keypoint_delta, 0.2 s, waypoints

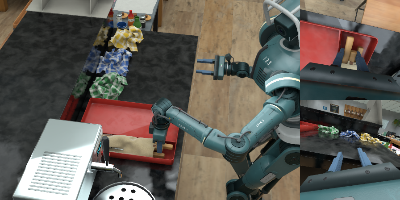R 253 1328 1716, -99 2 15, 13 -42 90, 47. L 56 1322 1190, 0 100 1, -19 1 -98, 36. Base. Camera 1359, 1 67 74, 100 -1 0

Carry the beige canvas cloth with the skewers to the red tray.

R500501500501498501501497500 L498498501504500503503500493 B500500500
